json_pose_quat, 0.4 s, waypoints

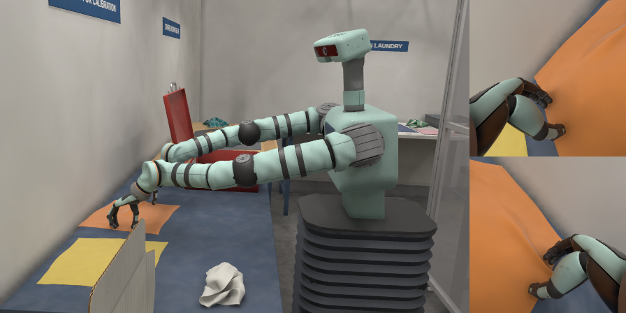R 724 -94 12, 2 0 -100, 100 -3 2, 44, tips 12 10 104, 17 66 105, 3 68 105. L 730 128 13, 2 0 -100, -100 4 -2, 40, tips 13 -14 104, 18 -66 105, 3 -67 105. Base. Camera 346 1336 528, 4 -97 -23, -100 -5 4
{"right": {"position": [0.724, -0.094, 0.012], "rotation": [0.006, 0.719, 0.695, 0.006], "gripper": 0.044, "thumb": [0.012, 0.010, 0.104], "index": [0.017, 0.066, 0.105], "middle": [0.003, 0.068, 0.105]}, "left": {"position": [0.730, 0.128, 0.013], "rotation": [0.008, -0.693, 0.721, -0.007], "gripper": 0.040, "thumb": [0.013, -0.014, 0.104], "index": [0.018, -0.066, 0.105], "middle": [0.003, -0.067, 0.105]}, "base": [0.000, 0.000, 0.000]}

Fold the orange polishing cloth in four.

{"right": {"rotation": [0.005, 0.719, 0.695, 0.005], "gripper": 0.025, "thumb": [0.013, 0.022, 0.103], "index": [0.017, 0.058, 0.105], "middle": [0.003, 0.061, 0.104]}, "left": {"position": [0.730, 0.127, 0.012], "gripper": 0.047, "thumb": [0.012, -0.008, 0.104], "index": [0.018, -0.067, 0.105]}}
